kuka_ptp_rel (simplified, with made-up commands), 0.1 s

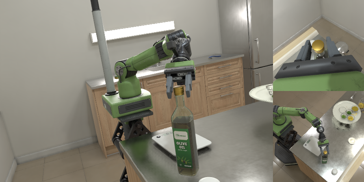R joints 59 75 -92 51 -40 20 -91, -10 -683 276, -51 -70 -50, -81 58 0, 46. Torso joints 329. Camera -332 -1328 460, 28 94 -22, 94 -31 -16

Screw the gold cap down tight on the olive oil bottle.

PTP_REL {A1 0.03, A2 0.00, A3 0.02, A4 -0.06, A5 0.00, A6 0.03, A7 0.02}
